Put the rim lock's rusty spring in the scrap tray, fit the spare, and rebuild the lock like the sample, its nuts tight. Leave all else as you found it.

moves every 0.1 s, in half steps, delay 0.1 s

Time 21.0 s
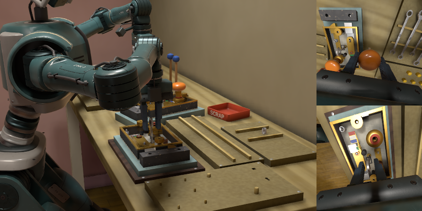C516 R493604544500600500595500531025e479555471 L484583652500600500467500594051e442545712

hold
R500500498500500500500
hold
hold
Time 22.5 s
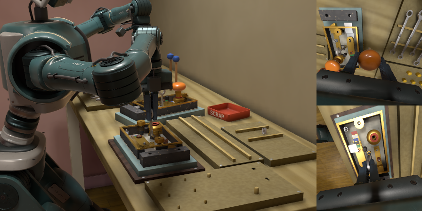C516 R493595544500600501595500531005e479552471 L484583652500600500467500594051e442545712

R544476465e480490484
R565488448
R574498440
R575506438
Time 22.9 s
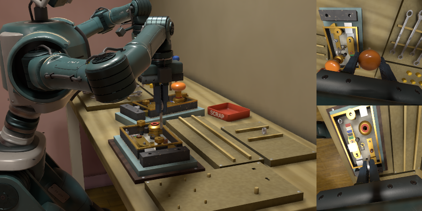C516 R502590537500600500595500531005e476550468 L483583652500600500467500594051e442545712

R577510438500498498500
R577510438
R578512440
R578512440
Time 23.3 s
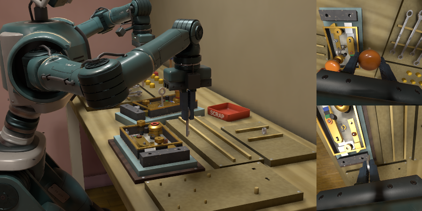C516 R519591523500600500595500532005e473553466 L484583652500600500467500594051e442545712

R578514440
R576516440
R578516440e517496515
R578516440
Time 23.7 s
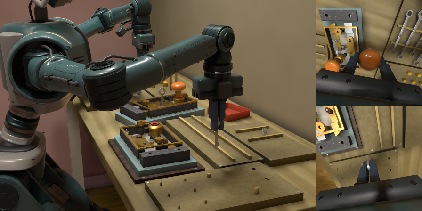C516 R536595509499600500595501532005e475554467 L484583652500600500467500594051e442545712

R578514441
R578518441500498498500
R569520447
R557520458
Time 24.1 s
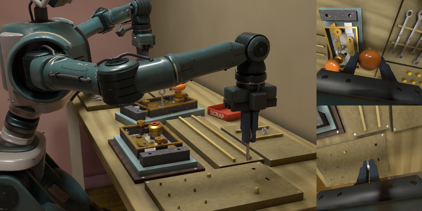C516 R552599496499600500595501532005e482553473 L484583652500600500467500594051e442545712

R538520474
R522518487500500498500
R509510494
hold
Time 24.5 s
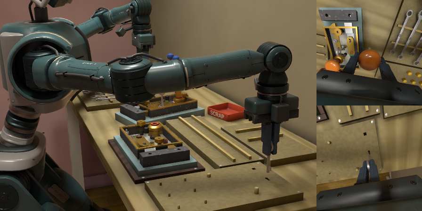C516 R561603489499600500595501533005e487554479 L484583652500600500467500594051e442545712

R500500502
hold
hold
hold
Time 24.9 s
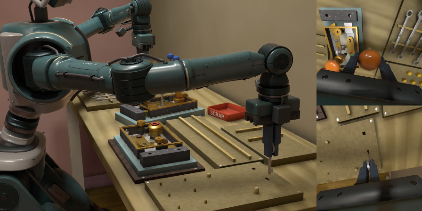C516 R561604489500600500595500533005e487555479 L484583652500600500467500594051e442545712

R498500502
R497500505
R497500507
R497502507500502500500
R497502507
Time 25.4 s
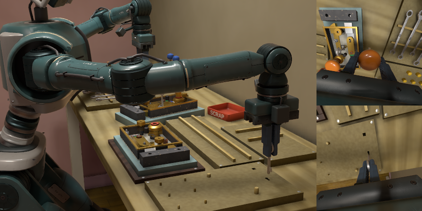C516 R561604490500600500595500533005e487555479 L484583652500600500467500594051e442545712

R497502507
R497504505
R498506502
R500510500
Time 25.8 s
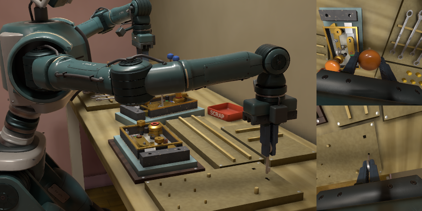C516 R560604491500600500595500532005e486555478 L484583652500600500467500594051e442545712

R500512500
R500512500
R500510500
R500510500
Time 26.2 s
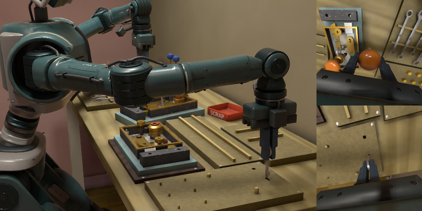C516 R560607491500600500595500532005e486556478 L484583652500600500467500594051e442545712

R500510500
R500510500
R500510500
R500512500500502500500
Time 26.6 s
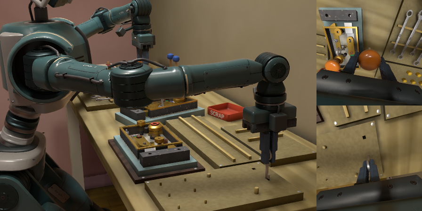C516 R560609491500600500595500532005e486557478 L484583652500600500467500594051e442545712

R500512500
R500510500
R500510500
R500510500
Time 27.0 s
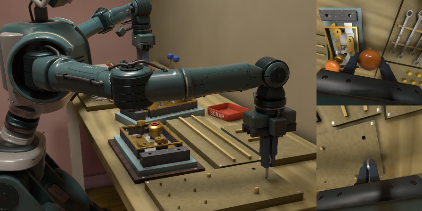C516 R560611491500600500595500531005e486558478 L484583652500600500467500594051e442545712

hold
R500500500
hold
hold
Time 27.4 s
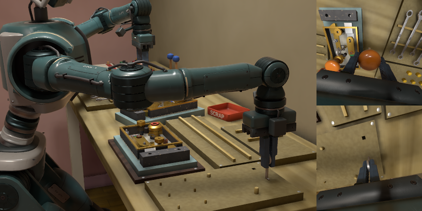C516 R560611491500600500595500531005e486558478 L484583652500600500467500594051e442545712

hold
hold
hold
R500502500
R500504500
hold
hold
R500500500
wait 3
R500500500500500500521
hold
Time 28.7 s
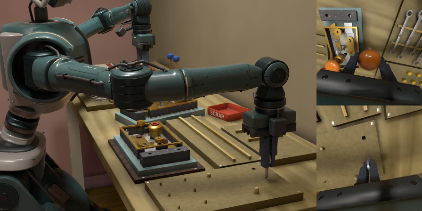C516 R560611491500600500595500531005e486558478 L484583652500600500467500594051e442545712

hold
hold
hold
hold
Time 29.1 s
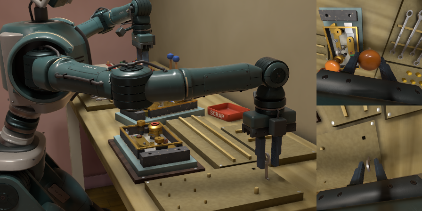C516 R560611491500600500595500531026e486558478 L484583652500600500467500594051e442545712

hold
R500494500
R498484498
R498468498
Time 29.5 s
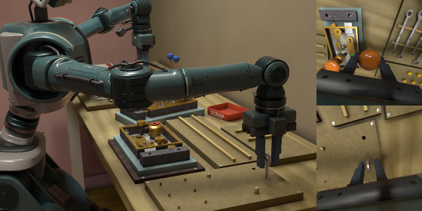C516 R560610491500600500595500531026e486558478 L484583652500600500467500594051e442545712

R496460501500504500510
R489464508500514500500
R475474515500534500500
R456484525500560500500
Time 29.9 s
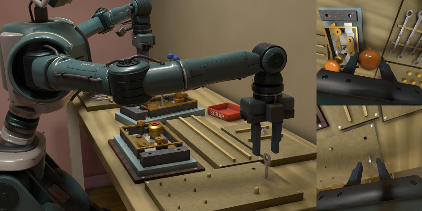C516 R558603493500600500597500523036e485555477 L484583652500600500467500594051e442545712

R443490532500582502500
R440498535502594502500
R438502537502600502500
R438502537500602502500
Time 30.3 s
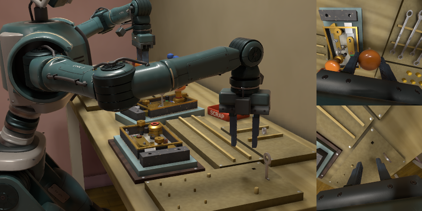C516 R546601499501600500592499462036e479555470 L484583652500600500467500594051e442545712

R438502537500604502500
R438502535500604502500
R438502535500602502500e478498482
R440502537500602502500e479496486
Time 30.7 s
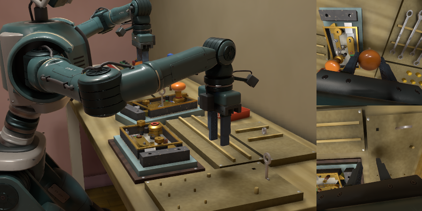C516 R533601507500600500539500408036e472556465 L484583652500600500467500594051e442545712

R440502537500602500500e482498489
R440502535500602500500e482500489
R440500535500602502500e484500491
R438500537500604502500e491498496
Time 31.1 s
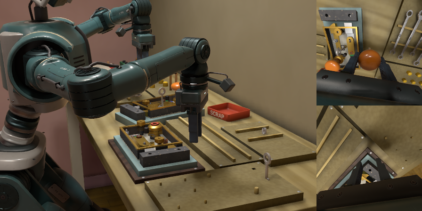C516 R520601515501600500464500407036e468556462 L484583652500600500467500594051e442545712

R440502537500604502500e493500495
R440504535500602502500e493498497
R441506532500600502500e496498499
R449508531500594500500e498496500
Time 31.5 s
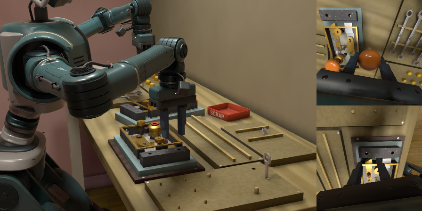C516 R506602523500600500409500458036e465556461 L484583652500600500467500594051e442545712

R460512524500580500500e502500502
R476512515500556502500
R489512506500532502500
R496506501500514500500
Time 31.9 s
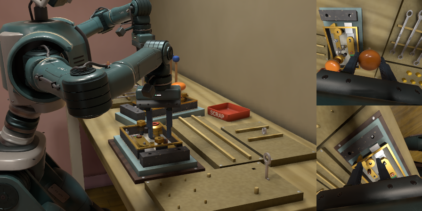C516 R499604528500600500400500509036e465556461 L484583652500600500467500594051e442545712

R500500500500504500500
hold
hold
R501504504500504500500
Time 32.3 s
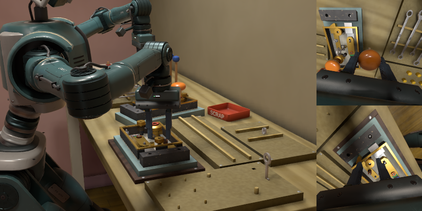C516 R499604528500600500401500512036e465556461 L484583652500600500467500594051e442545712

R500508508500508500500
R499510506500506500500
R500512502
R500512500
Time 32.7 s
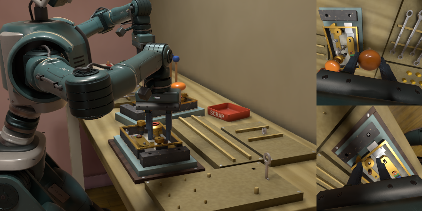C516 R499606529500600500401500516036e466556461 L484583652500600500467500594051e442545712

R500510500
hold
R500502500
R500500500500500500477
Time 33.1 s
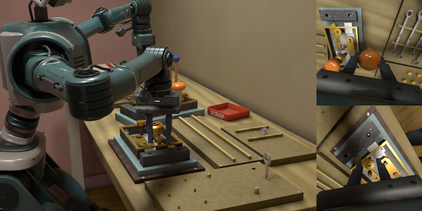C516 R499608529500600500401500516036e466557461 L484583652500600500467500594051e442545712

hold
hold
hold
hold
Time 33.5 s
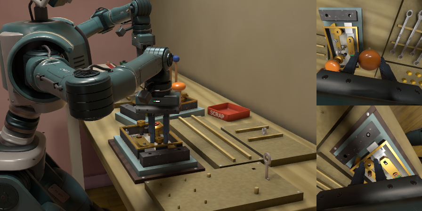C516 R499608529500600500401500516023e466557461 L484583652500600500467500594051e442545712

R500500500500496500500
R500500500500492500500
hold
hold
R500500500500452500500
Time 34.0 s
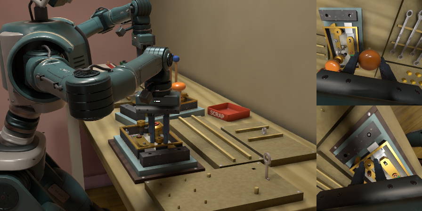C516 R499608529500600500401500513023e466557461 L484583652500600500467500594051e442545712

R500500500500406500500
R500500500500390500500
R502500500502390500500
R502500500502390500500e500496500
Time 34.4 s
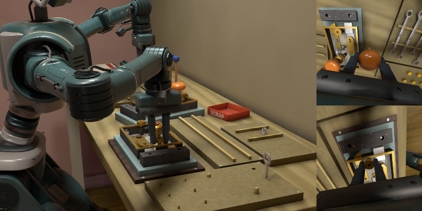C516 R498608529500600499409500459023e467557462 L483583652500600500467500594051e442545712

R502500500502390500500
R500500500502390500500
R500500502502390500500
R500500502502390500500
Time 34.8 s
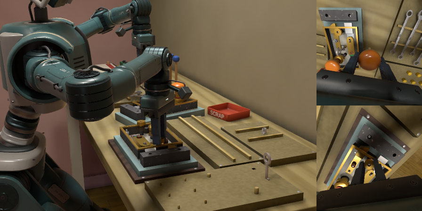C516 R499608529500600499469499405023e466557461 L483583652500600500467500594051e442545712

R500500502502392500500e500496500
R500500502502392502500
R500500502502390502500
R500500502502388502500
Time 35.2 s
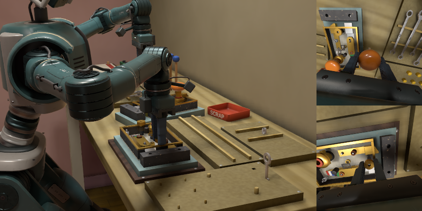C516 R499608529501600499539499408023e466557461 L483583652500600500467500594051e442545712

R501500504502390502500
R501500504502390502500e500496498
R501500504502390502500
R500500502502390502500
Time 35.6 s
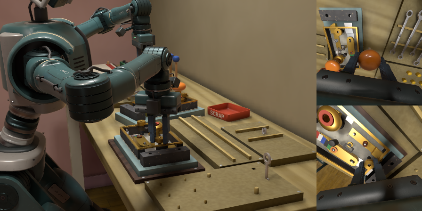C516 R499608529501600500597499478023e466557461 L484583652500600500467500594051e442545712

R498500502502390502500
R498500502500390502500
R498500502500390502500
R498500502500390502500e502496500
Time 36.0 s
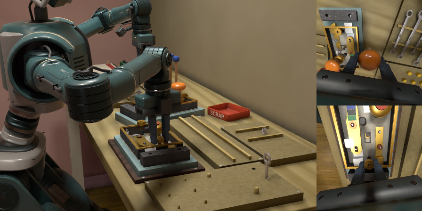C516 R499608529501600500582499557023e466558461 L484583652500600500467500594051e442545712

R498500500500390502500
R498500500500390502500
R498500500498392502500
R498500500498390502500
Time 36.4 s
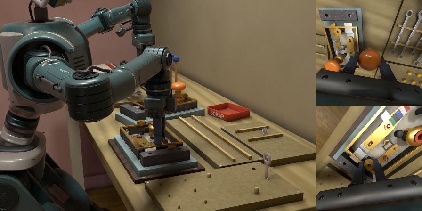C516 R499608529501600501513499599023e466558461 L484583652500600500467500594051e442545712

R498500498500390502500e502496502
R498500498500390502500
R498500498500398500500
R500500498500436500500
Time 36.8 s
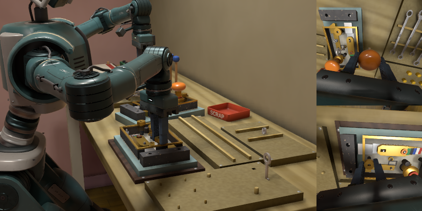C516 R499608530500600500436500577023e466558461 L483583653500600500467500594051e442545712

hold
R500500500500496500500
hold
R500500500500508500510
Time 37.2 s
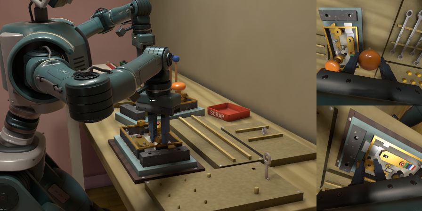C516 R499608529500600500417500555023e466558461 L484583652500600500467500594051e442545712

R500500500498548500508
R500500500498588500500
R500500500500606500500e500494500
R500500500500610500500
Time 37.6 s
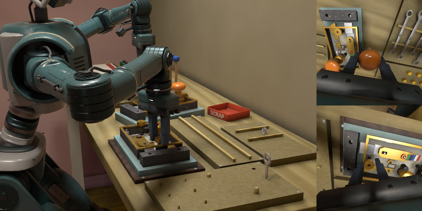C516 R499608529500600500440500580031e467558462 L484583652500600500467500594051e442545712

R500498500500610500500
R500500500500610500500
R500500500500610500500
R500500500500610500500
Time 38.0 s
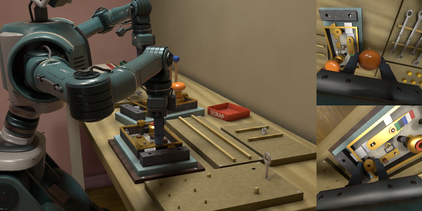C516 R499608529500600500519500598031e466558461 L484583652500600500467500594051e442545712

R500500500500610500500e500492498
R500500500500610500500
R500500500500610500500
R500500498498610500500
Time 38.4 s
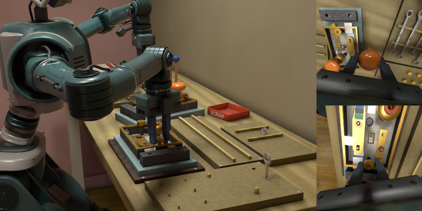C516 R499608530500600501585500552031e466557461 L484583652500600500467500594051e442545712

R500500498498610500500
R500500500500610500500
R500500500500612500500
R500500500500612500500
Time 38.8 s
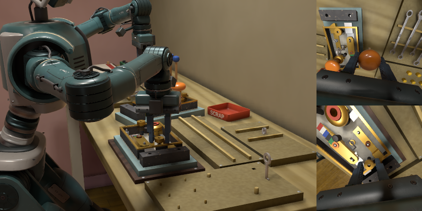C516 R499608529500600500596500472031e466558461 L484583652500600500467500594051e442545712

R500500500498610498500e504492501
R500500500498610500500
R500500500500610500500
R500500500500610500500
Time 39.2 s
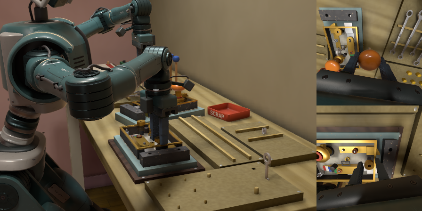C516 R499608529500600500543500410031e466557461 L484583652500600500467500594051e442545712

R500500500500610500500
R500500500500610500500
R500500500498610500500
R500500500498610500500e504494501
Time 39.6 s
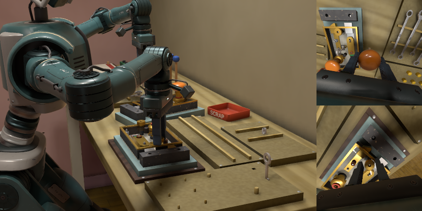C516 R499608529500600500462500408031e466557461 L484583652500600500467500594051e442545712

R500500500500610500500
R500500500500610500500
R498500500500610500500
R500500500498602500500
